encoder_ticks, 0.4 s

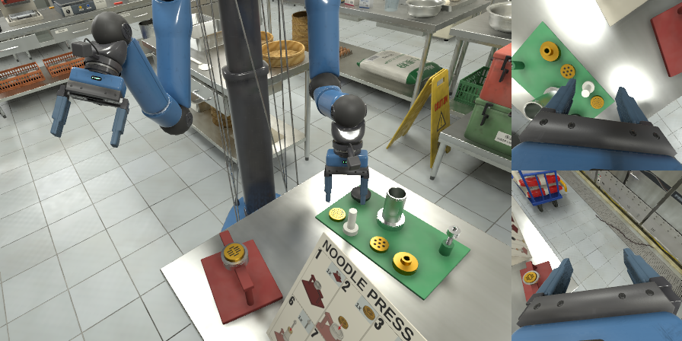R joints 30 18 143 1 -109 153, 481 -448 456, 69 -39 -62, -20 -91 35, 94. L joints -15 14 99 0 -98 165, 554 85 172, 25 -8 -96, -49 -87 -6, 74. Torso joints 774. Base. Camera 1092 -248 780, -76 15 -63, 27 96 -9
2394,2257,3671,2056,808,3791,94,1874,2212,3172,2052,933,3928,74,774,0,0,2048

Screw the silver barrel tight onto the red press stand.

2394,2257,3671,2056,808,3791,94,2002,2253,3128,2043,804,3909,74,774,0,0,2048
